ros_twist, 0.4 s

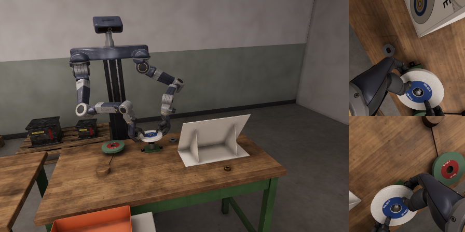R 427 145 108, -20 74 -64, 16 -62 -77, 16, tips 15 33 123, 24 65 125, 6 64 125, -10 43 56, -22 41 51. L 396 250 107, 20 -74 -64, 17 -62 77, 17, tips 14 -33 123, 23 -65 125, 6 -65 125, -10 -43 56, -22 -42 51. Base. Camera 1738 47 782, -90 21 -38, 24 97 -3

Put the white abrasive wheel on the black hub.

right_twist: {linear: {x: 0.000, y: 0.000, z: -0.024}, angular: {x: 0.00, y: 0.00, z: 0.00}}
right_gripper: {position: 0.001}
right_thumb: {thumb_x: 0.003, thumb_y: 0.000, thumb_z: 0.003}
right_index: {index_x: 0.000, index_y: 0.000, index_z: 0.000}
right_middle: {middle_x: 0.000, middle_y: 0.000, middle_z: 0.000}
right_ring: {ring_x: 0.000, ring_y: 0.000, ring_z: 0.000}
right_little: {little_x: 0.000, little_y: 0.000, little_z: 0.000}
left_twist: {linear: {x: 0.000, y: -0.001, z: -0.023}, angular: {x: 0.00, y: 0.00, z: 0.00}}
left_gripper: {position: 0.002}
left_thumb: {thumb_x: 0.000, thumb_y: 0.000, thumb_z: 0.000}
left_index: {index_x: 0.000, index_y: 0.000, index_z: 0.000}
left_middle: {middle_x: 0.000, middle_y: 0.000, middle_z: 0.000}
left_ring: {ring_x: 0.000, ring_y: 0.000, ring_z: 0.000}
left_little: {little_x: 0.000, little_y: 0.000, little_z: 0.000}
cmd_vel: {linear: {x: 0.000, y: 0.000}, angular: {z: 0.000}}
